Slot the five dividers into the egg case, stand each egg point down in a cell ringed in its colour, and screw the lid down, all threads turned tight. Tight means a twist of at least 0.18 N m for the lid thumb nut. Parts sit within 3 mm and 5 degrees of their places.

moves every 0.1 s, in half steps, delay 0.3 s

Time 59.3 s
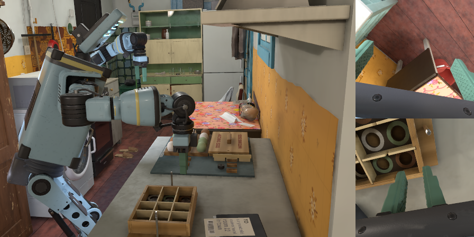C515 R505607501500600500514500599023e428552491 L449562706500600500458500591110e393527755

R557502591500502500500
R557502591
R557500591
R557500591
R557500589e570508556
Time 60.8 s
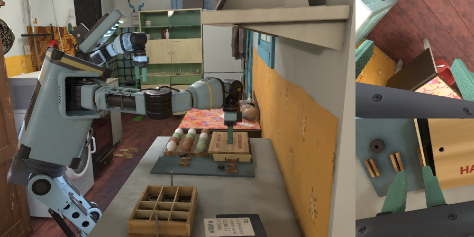C515 R552610573500600500516500599023e484559534 L449562706501600500458500591110e393527755

hold
R500502500
hold
hold
R500504498500500500491
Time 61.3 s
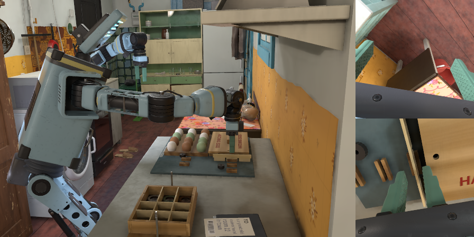C515 R554619575500600500516500599023e486563539 L449562706501600500458500591110e393527755

R500508496
R500510496
R500510498
R500512498
R500516500
R500518500
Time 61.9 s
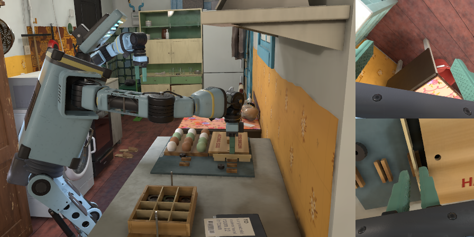C515 R554621574500600500516500599014e486564538 L449562706500600500458500591110e393527756

R500520500
R500518500
R500516500
hold
hold
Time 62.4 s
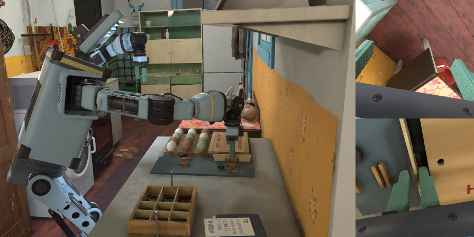C515 R554625574500600500516500599014e486565539 L449562706500600500458500591110e393527756

R500500500500502500486
hold
hold
R500500496500500500500
R500500498
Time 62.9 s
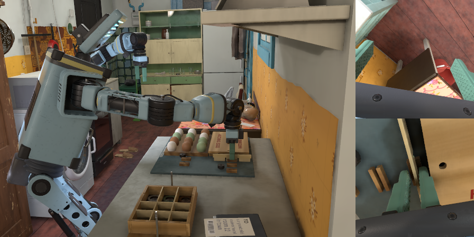C515 R554627574500600500517500599008e486566539 L449562706501600500458500591110e393527756

hold
R500496500
R500484500
R500470500
R500454500
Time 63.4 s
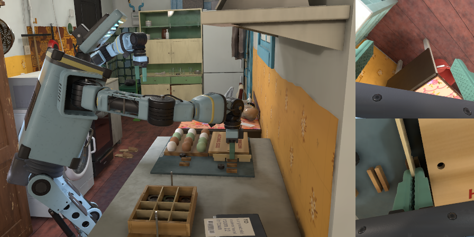C515 R554627575501600501516499599003e486566539 L449562706500600500458501591110e393527756

R498438498
R493422491
R482418476e487464469
R463442447e468474439
R446472423500500500500e450488414
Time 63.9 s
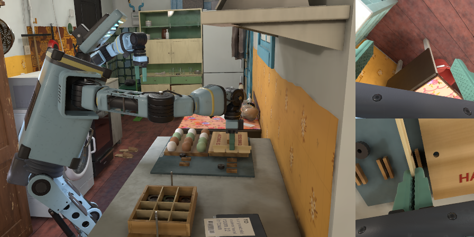C515 R553615574501600500517500599003e486563538 L449562706500600500458500591110e393527755

R439494409500498500500e441496409
R439498409500498498500e431498412
R437500412e426496419
R437500412
R437502410500498500500
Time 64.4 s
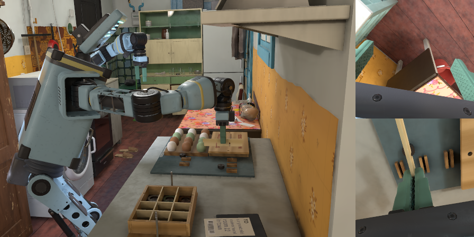C515 R541605557502600500516500599003e476557521 L449562706500600500458500591110e393527756

R437498410500498498500
R437498410500500498500
R437500412500500498500
R437500412e416492460
R437500410498498500500e414498466
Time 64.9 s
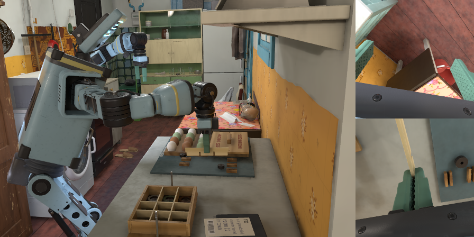C515 R523605533504600500515500599003e454555501 L449562706500600500458501591110e393527756

R437498410498498498500
R437498412
R437500412
R439504413500500498500
R446522423e431502493
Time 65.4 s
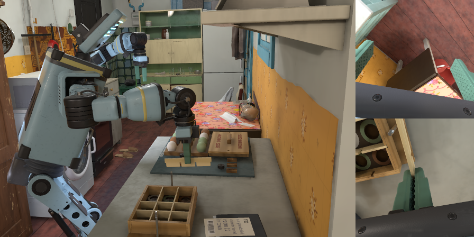C515 R506605509506600499514500599003e430553491 L449562706501600500458501591110e393527756

R458538440
R477542466
R493534489
R500518498
R500506500
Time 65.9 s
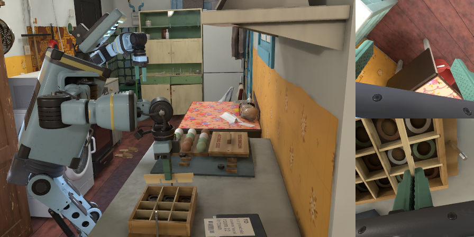C515 R491610489507600499514500599003e412552489 L449562706501600500458501591110e392527756

hold
hold
R500508500
R502516500502498500500
R502518500
R500512502
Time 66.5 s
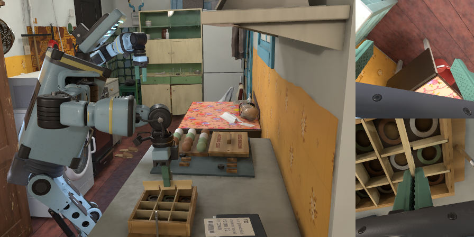C515 R491614489507600499514500599003e411552489 L449562706501600500458500591110e393527756

R496508502
R494504501
R496508500500500504500
R498514500501500508500
R500518500501500510500
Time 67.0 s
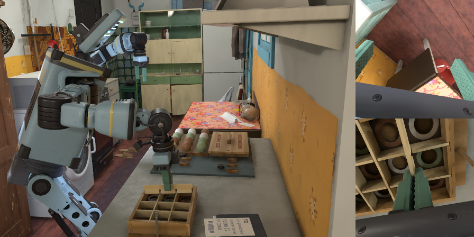C515 R491618489507600500513499599003e411552489 L449562706500600500458500591110e393527756

R502516500501500508500
R502514500501500506500
R500510500
R500504502
R500504504
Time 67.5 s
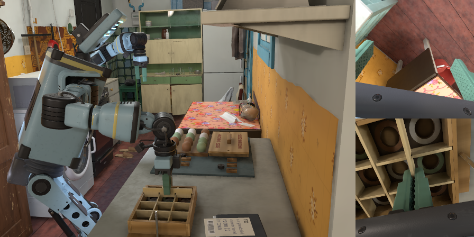C515 R491621489501600501513499599003e415552489 L449562706500600500458500591110e393527756

R501504506
R501502506
R501502508
R501502508
R501502508
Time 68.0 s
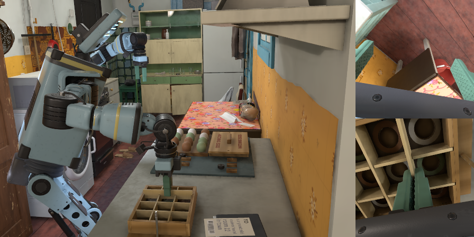C515 R491622489501600500514499599003e415552489 L449562706501600500458500591110e393527755

R501504506
R500508504
R500514502e500508500
R500514500
R500512500
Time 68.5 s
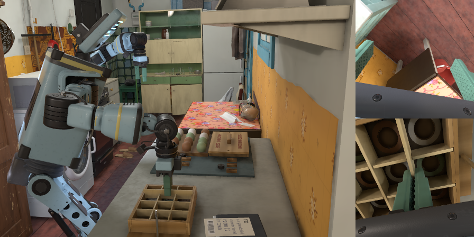C515 R491623491500600501513499599003e416552489 L449562706500600500458500591110e393527756

R502508498
R500504498
hold
hold
R500500500
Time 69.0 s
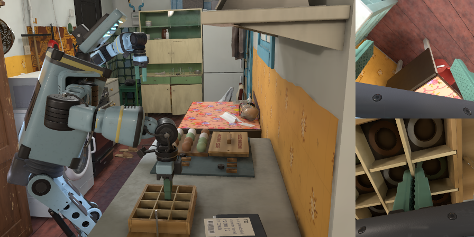C515 R491626491500600501513499599003e417553489 L449562706501600500458501591110e393527756

hold
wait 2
R500502498500500500520
hold
R502500500
hold
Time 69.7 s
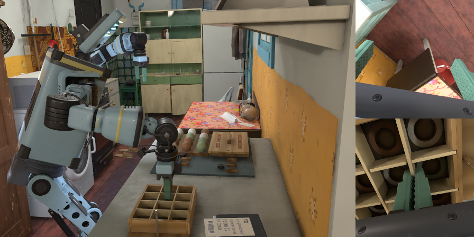C515 R491626491500600501513499599004e416553489 L449562706500600500458500591110e393527756

R500494500
R498484500
R498464502
R500436504
R506424520500498500531
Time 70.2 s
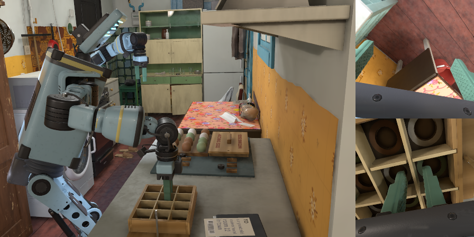C515 R491625491500600501513499599023e417553489 L449562706500600500458500591110e393527756

R515434551500490500500
R522456580500484500500e524506502
R524480598500480500500
R524494606500480500500
R521500609500480500500
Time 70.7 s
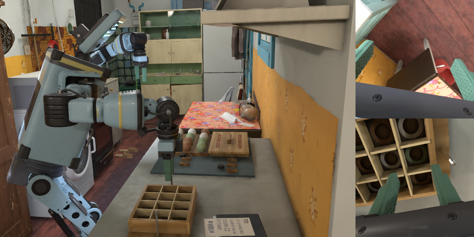C515 R493609498500600501508499600053e416551489 L449562706501600500458500591110e393527755

R517502609500478500500
R513502609500478500500
R509500610502478500500
R507500610502478500500
R503500610500478500500
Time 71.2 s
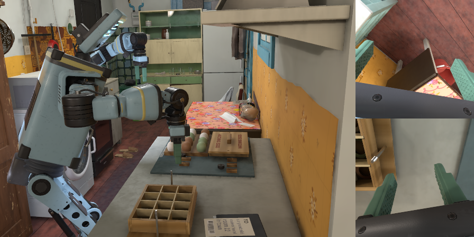C515 R499607527500600500489500599054e429552491 L449562706500600500458500591110e393527755

R498500609500478500500
R494500609500478500500
R492500609500478500500
R488502610502478500500
R484500608502480500500e572504555
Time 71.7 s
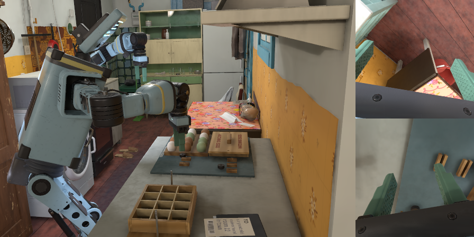C515 R500607557500600500468500595054e447554498 L449562706500600500458500591110e393527755

R480500608500480500500e572504563
R478498609500478500500e571506571
R474508603500480502500
R477520591500482500500
R481532570502486500500
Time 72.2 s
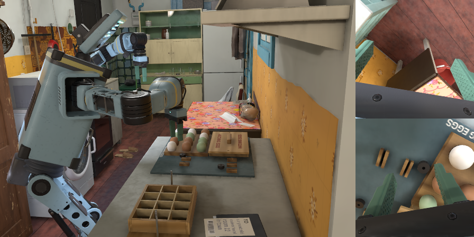C515 R496607586501600500450501587054e468557512 L449562706500600500458500591110e393527756

R490534537502492500500
R497528512
hold
R500504500
hold
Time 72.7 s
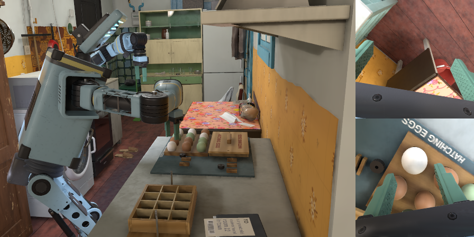C515 R491614604500600500440501580054e481561528 L449562706500600500458500591110e393527756

hold
R496508496
R493520495
R495530494
R498536498
R500534500
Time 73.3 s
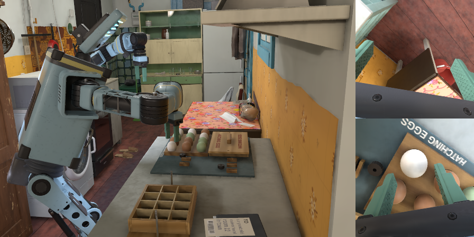C515 R491616604500600500440500580054e481562528 L449562706501600500458501591110e393527756

R500526500
hold
R500504500
hold
R500500500500500500485
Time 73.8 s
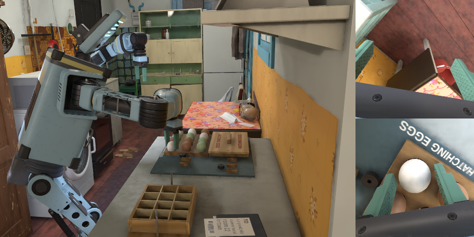C515 R490624603500600500440500580054e480565528 L449562706500600500458500591110e393527756

hold
hold
hold
R500494500
R500482500500500500496
R500468500e502482500
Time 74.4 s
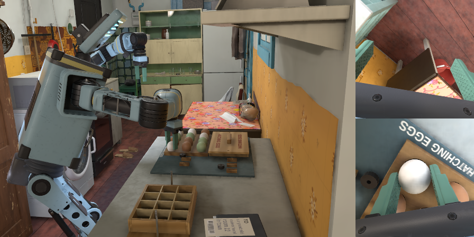C515 R490624603500600500440500580042e480566528 L449562706500600500458500591110e393527756

R500458500
R500452500
R500448500
R503440486
R510434459
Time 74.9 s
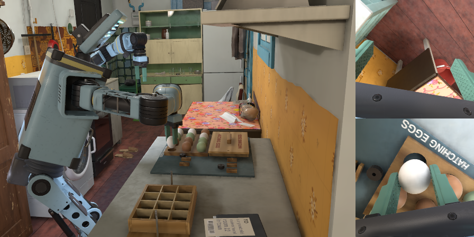C515 R490617603501600500440500580042e480563527 L449562706500600500458500591110e393527756

R516444432
R519472408
R522494395
R520500392
R516500392
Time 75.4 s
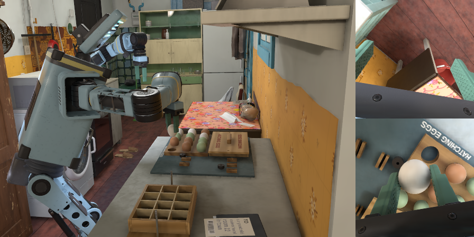C515 R493602593501600500440500580042e476557521 L449562706501600500458501591110e393527756

R514498390498500500500
R510500391
R506500391
R504500391
R499500390e429498469
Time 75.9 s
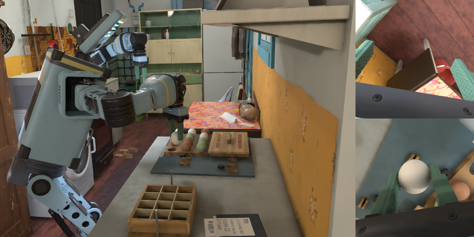C515 R497602563500600500439500580042e455555502 L449562706501600500458501591110e393527756

R493498390
R492498392
R488500393
R484500393
R479500391e441502490
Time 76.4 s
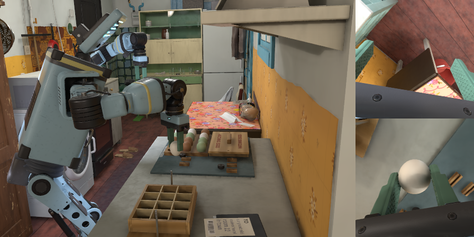C515 R496602534500600500439500580042e434554492 L449562706501600500458501591110e393527756

R477498392498500502500
R476498394
R472500396
R466500397
R464500397e464502499
